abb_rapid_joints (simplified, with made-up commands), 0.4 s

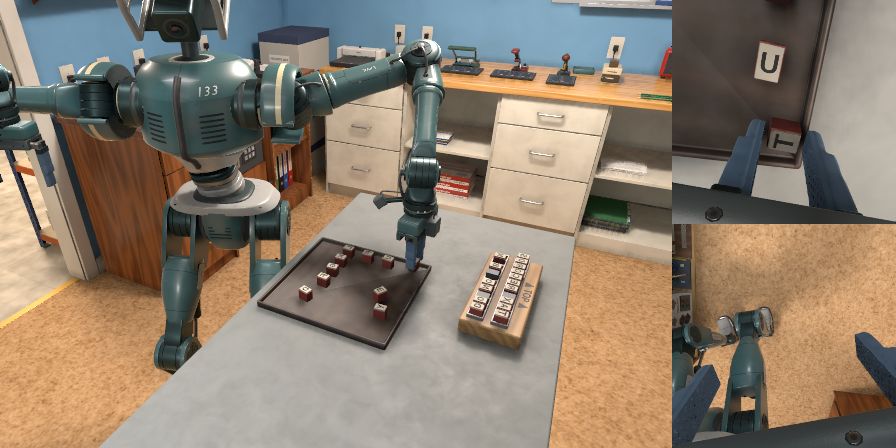R joints 110 85 -84 138 -69 106 -124, 271 -310 1076, 0 0 -100, 0 -100 0, 110. L joints 43 114 -74 117 -86 58 -112, 234 519 892, -1 0 -100, -89 45 1, 32. Torso joints 403. Base. Camera 1123 431 1488, -86 -8 -50, -9 100 -1
T_ROB_R: MoveAbsJ [109.7,85.0,-84.0,137.7,-69.3,105.6,-124.3], v10, fine, tool0;
T_ROB_R: g_MoveTo 110.0;
T_ROB_L: MoveAbsJ [42.9,113.6,-73.8,116.9,-86.2,58.2,-112.0], v10, fine, tool0;
T_ROB_L: g_MoveTo 31.9;
Set_torso [403.3];
Set_base [0.0,0.0,0.0];

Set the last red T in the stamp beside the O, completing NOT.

T_ROB_L: MoveAbsJ [42.8,113.4,-74.0,116.7,-86.4,57.9,-111.9], v10, fine, tool0;
T_ROB_L: g_MoveTo 14.2;
Set_base [-0.2,0.1,0.0];
